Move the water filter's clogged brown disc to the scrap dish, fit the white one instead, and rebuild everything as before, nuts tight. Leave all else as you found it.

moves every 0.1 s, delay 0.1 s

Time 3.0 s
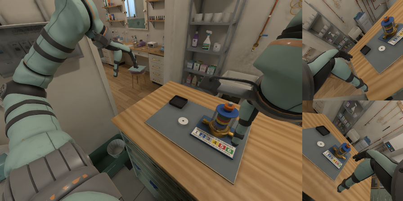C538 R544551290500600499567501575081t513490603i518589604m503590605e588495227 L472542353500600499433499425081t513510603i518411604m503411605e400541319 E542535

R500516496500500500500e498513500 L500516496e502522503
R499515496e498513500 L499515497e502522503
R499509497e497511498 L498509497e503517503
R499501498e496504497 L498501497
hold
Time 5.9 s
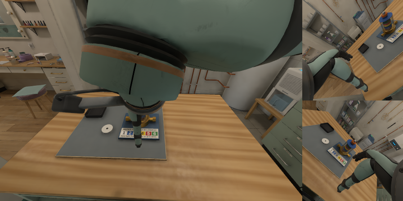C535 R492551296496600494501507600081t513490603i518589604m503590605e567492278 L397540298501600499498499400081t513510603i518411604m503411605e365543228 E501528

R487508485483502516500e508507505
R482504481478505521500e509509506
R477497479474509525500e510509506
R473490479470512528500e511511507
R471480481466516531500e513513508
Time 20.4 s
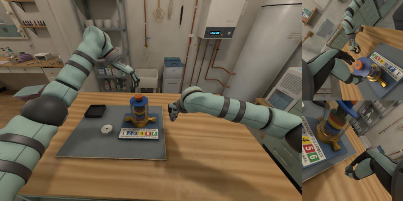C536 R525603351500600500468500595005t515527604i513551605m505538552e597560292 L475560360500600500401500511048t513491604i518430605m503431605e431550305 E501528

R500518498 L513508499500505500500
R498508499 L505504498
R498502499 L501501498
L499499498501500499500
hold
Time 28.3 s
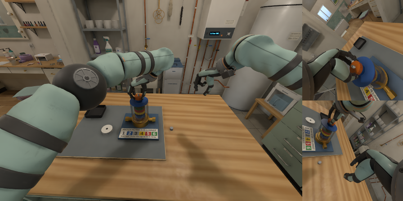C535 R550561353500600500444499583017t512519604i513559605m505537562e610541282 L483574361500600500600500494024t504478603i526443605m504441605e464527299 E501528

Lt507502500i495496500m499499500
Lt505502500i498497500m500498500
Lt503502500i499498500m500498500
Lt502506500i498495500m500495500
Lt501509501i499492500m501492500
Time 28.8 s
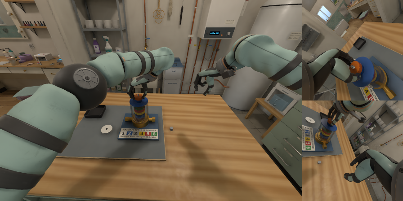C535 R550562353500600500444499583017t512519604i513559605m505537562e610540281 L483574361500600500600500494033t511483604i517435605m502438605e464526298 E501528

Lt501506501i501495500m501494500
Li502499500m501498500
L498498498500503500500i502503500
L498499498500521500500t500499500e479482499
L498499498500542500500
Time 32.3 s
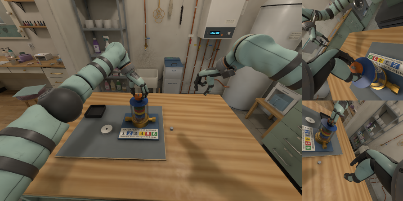C536 R551561353500600500444500583017t512519604i513559605m505537562e610540281 L483574361500600500408500540029t513482604i517440605m503441604e441544305 E501528

L500498497500472500500t504460481i499529488m501514495
L499498497501462499500t505465485i499524491m500512496
L499498497501454499500t506471490i497518494m500509498
L500497498500447500500t509480494i495513496m500506498
L500497498500444499500t509487497i496509498m500503499
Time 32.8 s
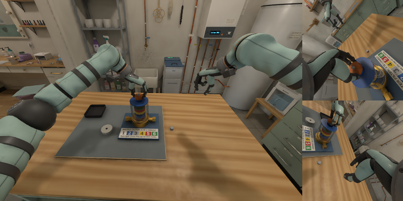C536 R551561352500600500444500583017t512519604i513559605m505537562e610540280 L483573361499600500403499477027t508481604i521441605m504441605e421551303 E501528

L500498497501443499500t509491499i497507499m500502500e480487492
L501498497501443499500t507493499i498506499
L502498497501443499500t505495500i498505499m501501500
L501498498500442500500t503496499
L501498499500442500500t503493499i499508499m501503499
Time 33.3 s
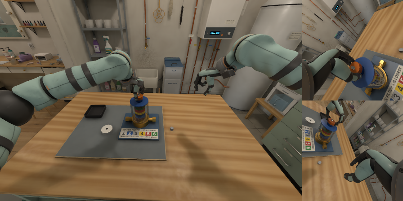C536 R551561353500600500444500583017t512519604i513559605m505537562e610540281 L483574361500600499475499403031t513482605i518439605m503439605e413542300 E501528

L501498499501442500500t503488497i499511497m500506498
L501498498501442501500t504479495i499516496m500508498
L500498498500442501500t504474492i499519494m501510497e560472500
L500498499500443501500t504474491i499520494m501510497
L500498499501449501500t503476492i500519494m501509497
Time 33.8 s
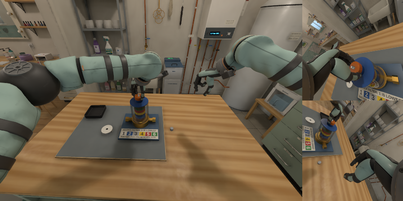C535 R551562353500600500444500583017t512519604i513559605m505537562e610541281 L483574361501600499574499433029t514481604i517440605m503441605e436527302 E501528

L500498499501457501500t503478493i500517495
Re499501502 L498500498500462501500t502481495i499515496m501507498e556510491
L499498498500474501500t502484496i499513497m501506499
L500497499501490500500t501486497i499511498m500504499
L500498499501498500500t501488498i499510498
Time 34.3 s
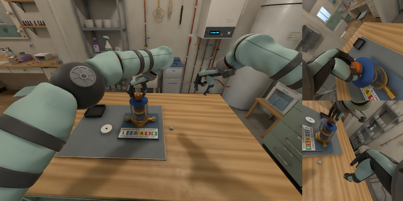C536 R550561353500600500444500583017t512519604i513559605m505537562e609540281 L482573361500600499600500494029t513481604i518439606m503440605e463526298 E501528

L499498498t502490498i499510498
Lt502490498i499509498m501504499
Lt502491498i499508498
Li499509498
L499498498500501500500t501496499i500504499m500502499
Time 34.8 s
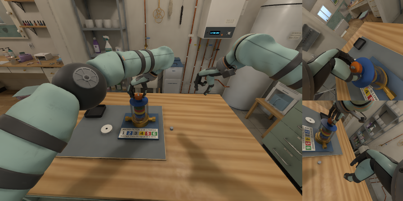C536 R550561353500600500444500583017t512519604i513559605m505537562e610540281 L483573361500600500600500494030t513482604i518439606m503440605e464526298 E501528

L499498498500504500500t500501500i501500500m499500500
L499498498500510500500t500501500i500499500m500499500e491491499
L499498499500518499500t500502500i500499500m500498500
L499499499500531499500t500502500i500498500m500498500
L499499498500544500500t500504500i500497500m500497500
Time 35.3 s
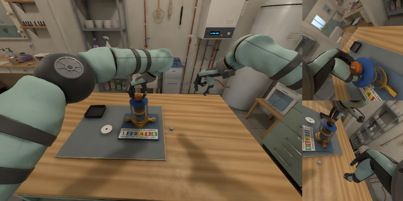C535 R550562353499600500444499583017t512519604i513559605m505537562e610540281 L483574361500600500596500473034t513484604i518437606m503437605e459522298 E501528

L499498498500552500500t500505500i500494499m501494499
L499498499500554499500m501495499
L499498499500553499500i500498500m501497500
L499498498500553500500
L498499498499553500500i500501500
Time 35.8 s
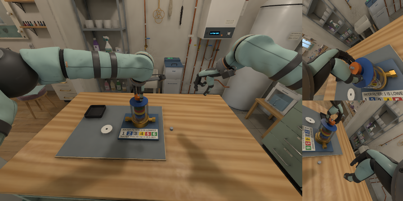C535 R550562353500600500444499583017t512519604i513559605m505537562e610540281 L483573361500600500530500405045t513489604i518431605m504432605e430519299 E501528

L498499499499554500500t499500500m500501500
L498500499499554499500
L498500499499553499500
L498500500499553499500
L499500500499553500500
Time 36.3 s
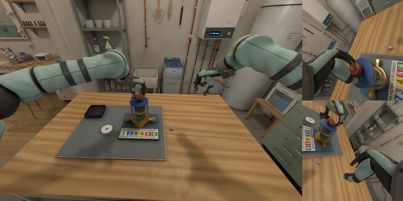C535 R551562353500600500444500583017t512519604i513559605m505537562e610540281 L483573361499600500434499425044t512489604i518432605m504432605e411534298 E501528

L499500500499553500500
L499500499500554500500
L500499498500550499500
L500499498500543500500e555504512
L500499499500537501500
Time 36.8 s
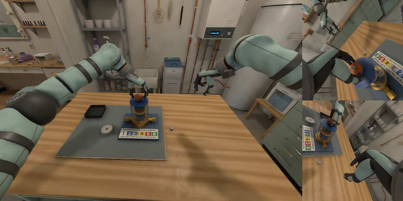C536 R551561353500600500444500583017t512519604i513559605m505537562e610540281 L483573361501600500401501513044t512489604i518432605m504432605e424545304 E501528

L500500498500524501500
L500499496
hold
hold
hold
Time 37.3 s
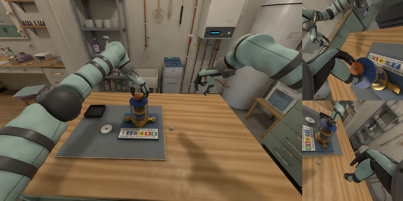C536 R550561353500600500444499583017t512519604i513559605m505537562e610540281 L483573361501600500408501540044t512489604i518432605m504433605e441543305 E501528

hold
Lt500495500i500505500m500505500
hold
Lt500495500i500505500m500505500
Lt500496500i500504500m500505500
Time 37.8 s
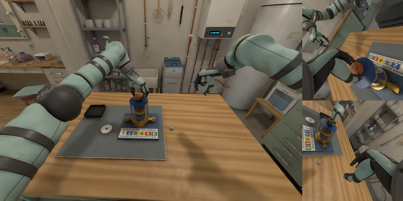C536 R550561353500600500444500583017t512519604i513559605m505537562e610540280 L483573361500600500408500540037t512486604i518436605m504437605e441543305 E501528

Lt500501500i499500500m499500500
Lt501489498i499507499m500502499
Lt503470490i499518495m500508497
Lt506456479i499529489m501515495
L499499497500493500500t506456478i500529488m501514495e492511501
L500498496500478500500t507456477i496531487m501516495
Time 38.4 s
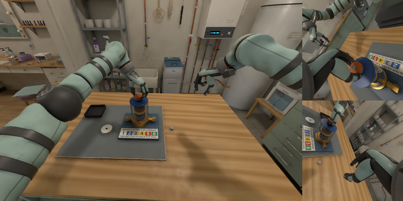C536 R551561353500600500444500583017t512519604i513559605m505537562e610540280 L483573361500600500408500540028t511481604i521440605m503441604e441543305 E501528

L499498495501466500500t511461481i492526489m500512496
L499498497501459500500t511466486i498522492m500510497
L499498498500450499500t512473491i499517495m500508498e459510491
L500498497500444499500t512481495i498512497m501505499
L500498497501443499500t511488498i498507499m501502500
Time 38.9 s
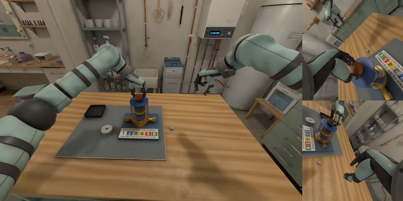C536 R551561353500600500444500583017t512519604i513559605m505537562e610540280 L483573361499600500403499475027t508481604i519441605m503443604e418551302 E501528

L501498496501444499500t508492499i498506499m501501500
L502498496500443499500t505494499i499505499m501500500
L503499497500443500500t503496500i499505499
L503499498501443500500t503497500i499505499
L502498499501442500500t503493499i499507499m500503499
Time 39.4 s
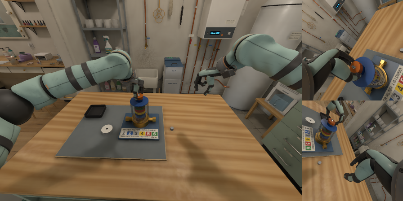C536 R551561353500600500444500583017t512519604i513559605m505537562e611540280 L483573361500600499477499403030t512482604i518439606m503441605e414540300 E501528

L502498499500442501500t503488498i499510498m500505499
L501499499500442501500t504483496i499513497m500506498
L500499499501442501500t504483496
L500498499501446501500t504484496
L500498499501454501500t503485496i500511497
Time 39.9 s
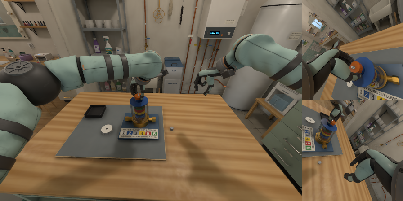C535 R551561353500600500444500583017t512519604i513559605m505536562e610540281 L483573361501600499576499435029t513482605i517440605m503441605e440526302 E501528

L499500499500460501500e556504492
L499499499500468501500
L500497499501484500500t503481495i499512497
L500497499501496500500t504475492i499517495m501507498
L499498499t504475492i499518495m501509497
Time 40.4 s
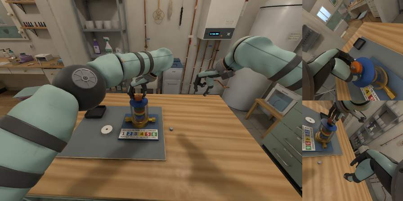C535 R550562353500600500444499583017t512519604i513559605m505537562e609540281 L483574362500600499600500494029t513481604i518439605m503441605e463527299 E501528

hold
Lt503485497i499511498m501505499
L499498499500502500500t500497500i500502500m500501500
L499498499500507500500t500501500i500499500m500499500
L499498499500515500500t500501500i500499500m500498500e487486498
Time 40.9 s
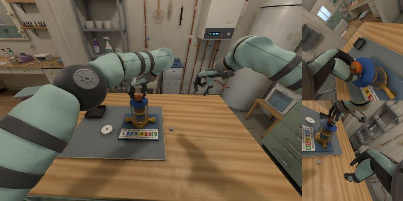C535 R550562353500600500444499583017t512519604i513559605m505537562e610540281 L483574362500600500600500493030t512482604i518439605m503441605e464527299 E501528

L499498499500526500500t500502500i500498500m500498500
L499498499500540500500t500503500i500498500m500498500
L499497498500550499500t500506500i500494500m500494500
L499498497500553499500m501494500
L499498498500553499500i500498500m501496500
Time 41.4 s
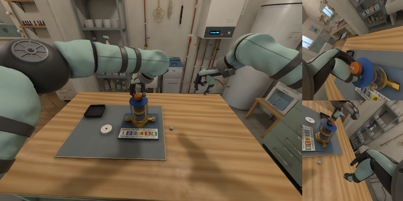C536 R550561353499600500444500583017t512519604i513559605m505537562e609539281 L483573361499600500578500438038t512486604i518435606m503436605e445516297 E501528

L499498499499553499500
L499499499499553500500
L499500499500554500500t501500500
L498499499500554499500
L498499499499553499500
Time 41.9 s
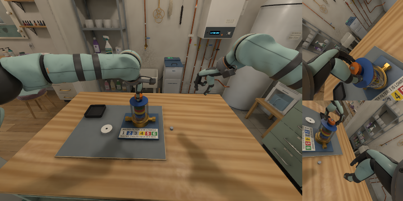C536 R551561353500600500444499583017t512519604i513559605m505537562e610540281 L483573361499600500487500401044t512489604i518433606m504432605e417525298 E501528

L498500499499553500500
L498500500499553500500
L499500500499554499500
L500500499499554499500
L500500499500552500500
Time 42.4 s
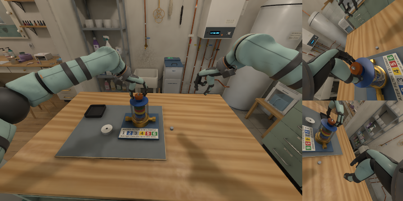C536 R551561353500600500444500583017t512519604i513559605m505537562e610540281 L483572361500600500409500459044t513489604i518433606m504432605e413541300 E501528

L500499498500546500500e553508512
L500498499500540501500
L500499498500529501500e561493503
L500500496501514501500
hold
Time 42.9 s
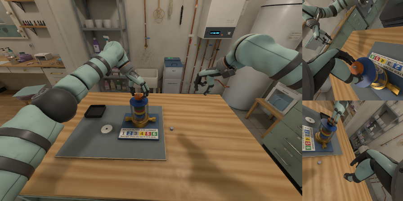C536 R550561353500600500444500583017t512519604i513559605m505537562e610540280 L483572361502600500407502537044t513489604i518433606m504432605e439544305 E501528

hold
L498498497500500501500
hold
L499499497
Lt500495500i499505500m500505500
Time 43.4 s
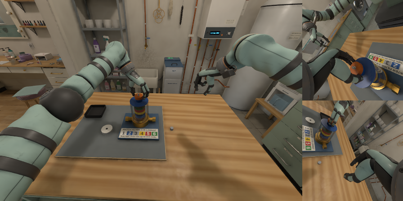C536 R551561353500600500444500583017t512519604i513559605m505537562e610540281 L483573361500600500409500541044t513489604i518433606m504432605e442544305 E501528

hold
Lt500495500i500505500m500505500
Lt500496500i500505500m500505500
Lt500496500
Lt500493499i500506499m500502499
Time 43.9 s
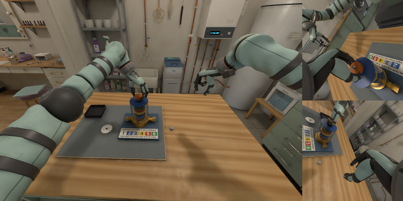C536 R550561353500600500444500583017t512519604i513559605m505537562e610540281 L483573361500600500409500541034t513484605i518438606m504438605e442544305 E501528

Lt502474492i499518495m500508497
Lt504459482i499528489m500513495
L499499497500491500500t504460481i499528489m500513495
L500498497500476500500t504462483m501514495e463519500
L499498497500466499500t503467487i500524492m501511497
L499498497501459499500t506474491i496518494m501507498
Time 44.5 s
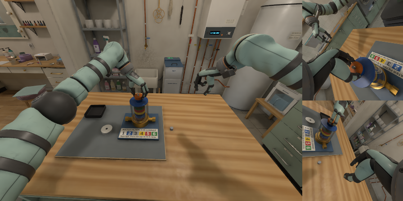C536 R550561353500600500444500583017t512519604i513559605m505537562e610540280 L483573361499600500403499524027t510481604i521441605m503442604e433548305 E501528

L500498497501450500500t508482495i496513496m500504499
L500498497500443500500t507489498i498509498m500502500
L500498497500442499500t507491499i499507499m501501500
L501498497501442499500t507494499i499506499m501501500
L501498497501441499500t505495499i499505499m501500500
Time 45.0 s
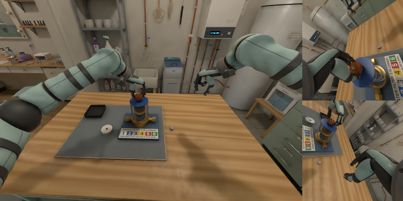C536 R551561353500600500444500583017t512519604i513559605m505537562e610540280 L483573361499600499424499435029t510482604i518440606m503441605e412548300 E501528

L502498497501441499500t504496500i499505499
L502498498501441500500t503495500i499507499
L501498499500441500500t503490498i499510498m500504499
L501499499500441500500t504483496i499514497m500506499
L501499499501441501500
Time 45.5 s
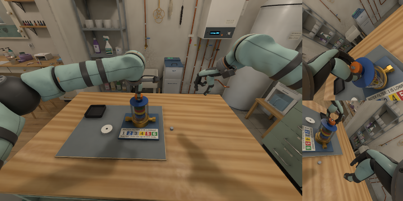C536 R551561353500600500444500583017t512519604i513559605m505536562e610540281 L483573361501600499525499403030t513482605i518439606m503440605e423532302 E501528

L500498499501441502500t503485497i499513497
L500498499501453501500t503487497i499511497m501504499
L500497499501476500500t502490498i499509498m501503499
L500498498501493500500t503493498i499507498m501502499
Lt503494499
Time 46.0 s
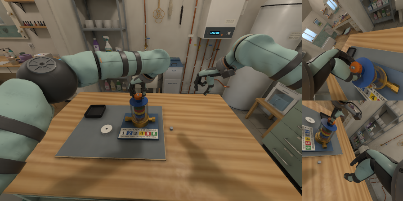C536 R550561353500600500444500583017t512519604i513559605m505537562e609540281 L482573361500600500590500457030t512482604i518439606m503440606e448524301 E501528

Lt503492498
L500498499500501500500t501495500i499504500m500502500
L500498499500503500500t500499500i500501500m500501500
L500498499500507500500t500501500i500499500m500499500
L500498499500515500500t500502500i500499500m500498500
